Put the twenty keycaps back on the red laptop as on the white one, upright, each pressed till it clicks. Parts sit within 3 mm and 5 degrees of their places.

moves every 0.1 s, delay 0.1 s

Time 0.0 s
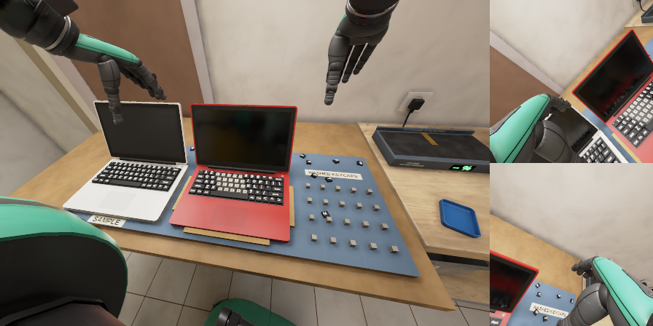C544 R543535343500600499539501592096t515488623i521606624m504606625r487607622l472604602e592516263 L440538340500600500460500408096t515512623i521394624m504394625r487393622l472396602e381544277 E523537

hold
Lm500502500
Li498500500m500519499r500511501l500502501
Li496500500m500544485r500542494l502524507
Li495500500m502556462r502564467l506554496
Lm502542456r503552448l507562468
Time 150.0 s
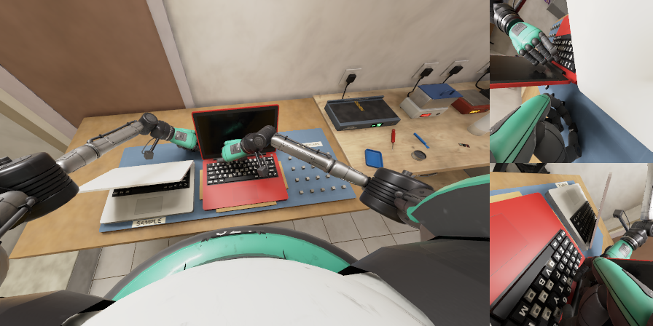C557 R488643344497595532401501487026t516518608i516575608m506543572r490540563l478539557e579584285 L446650364505595532401500515004t518468606i518440608m506457570r490460562l479461557e407566282 E493558

R513496502501500494500m500500501r500500502 L500494500m500499499
R513499502501500494500 L500492500
R510500501501499495500
R506501500
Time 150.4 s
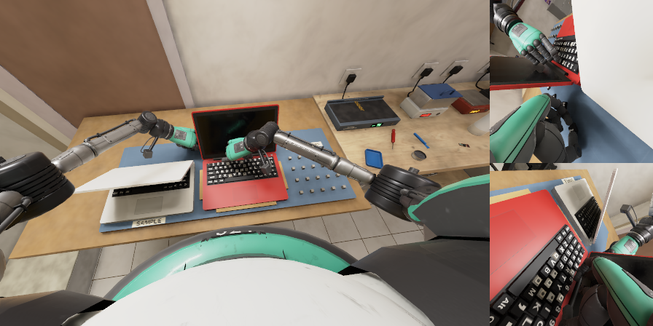C557 R494642345505594534401510487028t516517607i516576608m506543574r490540566l478539559e581583286 L446648364505595532401500515005t518468607i518440608m506456568r490459561l479460555e406565282 E493558

R503502500500500499500
R501505500 L495497498
R500510500 L486492495500498500500
R499513499 L479485487500497500500
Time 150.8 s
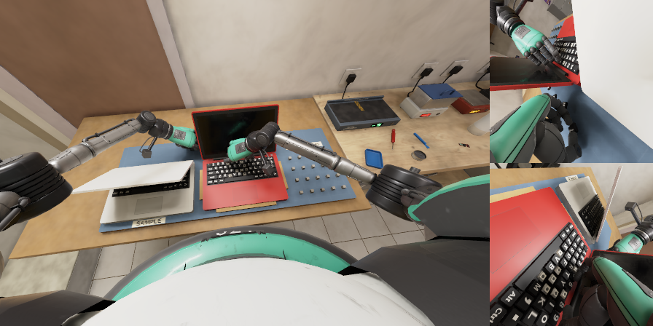C557 R495643345506594534402512486027t516517607i516576608m506543574r490540566l478539559e581582286 L444648363505595532401500515005t518468607i518440608m506456568r490459561l479460555e405565282 E493558

R501517499 L480479475500496499500
R502518498 L491475467500496499500
R503517498i499504504 L505474465500496500500e465480470
R504508498i499505505 L519476467499496500500e474479477
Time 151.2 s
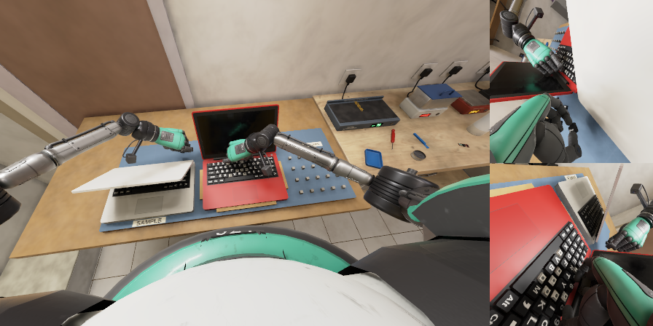C557 R494645346504594535401509487025t516517607i517572604m506543574r490540566l478539559e581583286 L439639354503594533400500510005t518468607i518440608m506456568r490459561l479460555e392561272 E493558

R505494498i498507506 L529479472499496500500t500497498i501504498
R510483495498501496500i498507506 L538484479499496499500m500500499r499499499l500500499
R519478491497505498500i499505503 L544488486500495499500
R533480485496510500500i500499499 L547492492500495500500t500498499i501503499
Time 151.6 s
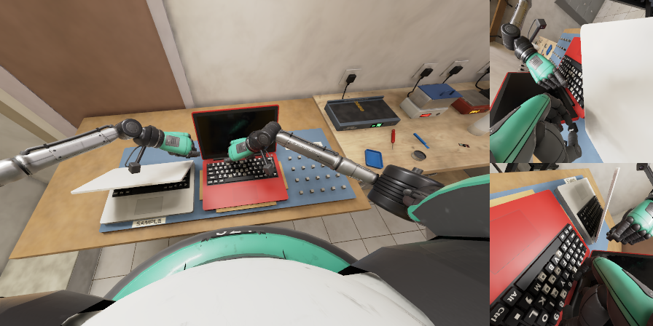C557 R496642344506594533401511487028t516517607i516578609m506543574r490540566l478539559e582582285 L448632343501595533400500504004t518468606i518440608m506456568r490459560l479460554e384554264 E493558

R548486477493514502500i501497498 L549496496500495500500i500503499
R557492473491516503500i501497498 L549500500500495500500m500500501r500500501l501500501e516504522
R560497472490516504500 L549504501500495500500e520506524
R560502472490517505500 L547509503500496500500e524510524
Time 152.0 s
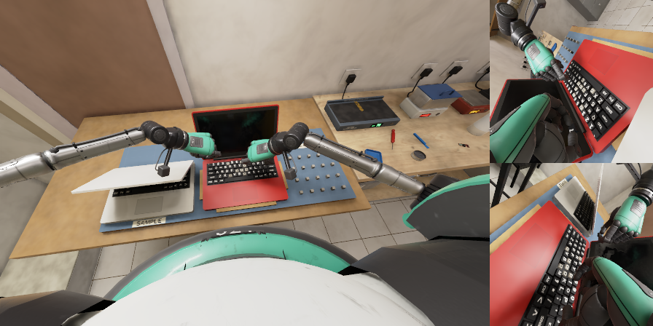C557 R516636334509597522400508506028t516517607i516577608m506543574r490540566l478539559e599577277 L470630341499595533400500497004t518468607i518440608m506456568r490459560l479460554e388555271 E493558

R560503472490517505500 L545514504500496500500
R558503473490516505500 L542518506500496500500
R555503474491515505500 L539519507t500497498i501504498r500500499
R549503478493513505500 L533518507500498499500t500496498i501505498m500500499l500500499
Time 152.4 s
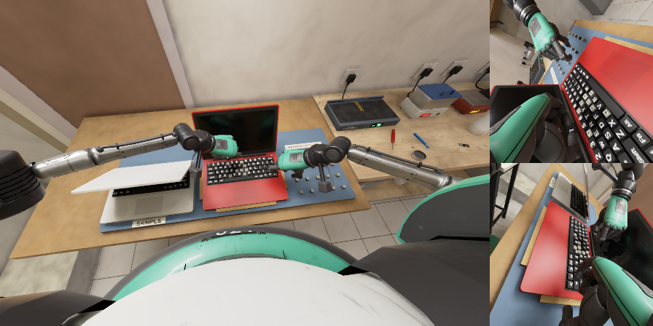C557 R539637323505600507404503528028t516517607i516576608m506543574r490540566l478539559e617562263 L488636343497595532400499491004t518468607i518440608m506456568r490459561l479460555e399560280 E493558

R539503482495510504500 L526515507m500500498r500500498
R526501489497507503500 L517510505501499500500r500499498l500499498
R512501494 L508504503501499500500i501505497m500500498r500499498
R503500499499501500500 Lt500497499i501504498
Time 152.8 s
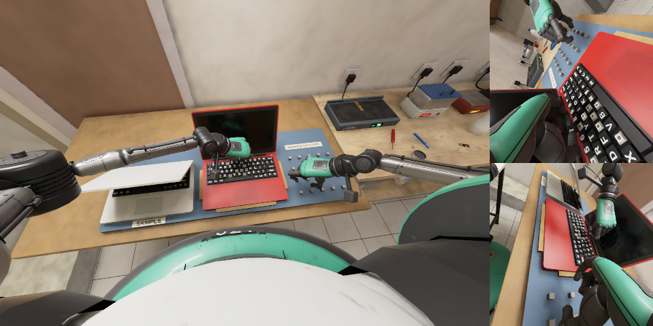C557 R553638316500600500408499540028t516517607i516576608m506543574r490540566l478539559e624545257 L497641345496595532401500490004t518467607i518440609m506456566r490458559l478459553e409565284 E493558

Lm500500501r500500501l500500501
hold
L500501500i500503498m500500502r500501502l501501502
L502504500500499500500
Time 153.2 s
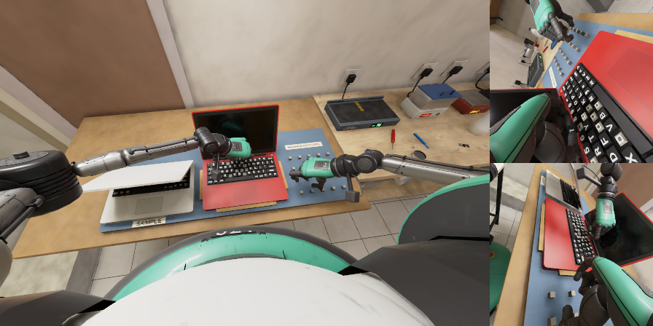C557 R553638316500600500409500540028t516517607i516576608m506543574r490540566l478539559e625545257 L498641345497595532401500489004t518468607i519440608m506456566r490458559l478459553e409566284 E493558

L504508500
L504509500500499500500
L501507500
hold
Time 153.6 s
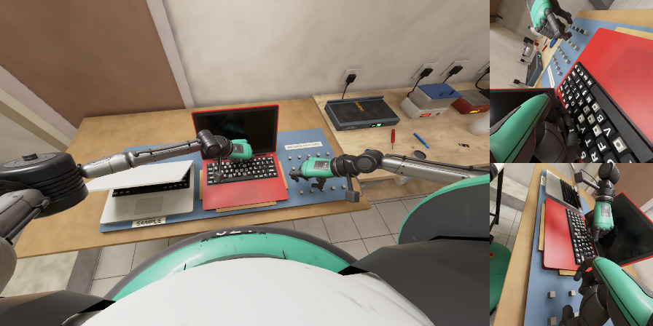C557 R553638316500600500409500540028t516517607i516576608m506543574r490540566l478539559e624545257 L499644345496595532401500488004t518468607i518440608m506456567r490459560l479460555e411567284 E493558

hold
R497495503500501500500t500497502i499503501 Lt500498498i500502499
R495490508500503500500t499492509i499508509 Lt500499500i500501500
R493484513500504500500t499489514i499513517 L500500500t500501500i500499500
